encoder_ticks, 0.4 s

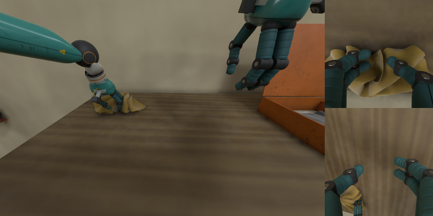R joints 97 66 -77 118 88 -81 -106, 444 -165 222, 25 0 -97, -97 1 -25, 51, tips 0 -35 145, 12 34 147, -12 34 146. L joints 79 46 -81 67 -106 56 135, 645 225 41, 37 -1 -93, -1 100 -1, 27, tips 0 23 145, 12 -22 147, -12 -22 147. Torso joints 485. Base. Head 0 28. Camera 199 0 270, 88 0 -47, 0 -100 0
3151,2798,1171,3390,3045,1128,846,51,0,-35,145,12,34,147,-12,34,146,2946,2570,1124,2810,840,2685,3579,27,0,23,145,12,-22,147,-12,-22,147,485,0,0,2048,2049,2367

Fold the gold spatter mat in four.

3151,2798,1171,3390,3045,1128,846,52,0,-34,145,12,34,147,-12,33,146,2938,2554,1124,2782,840,2674,3566,27,0,23,146,12,-22,147,-12,-22,146,485,0,0,2048,2049,2366
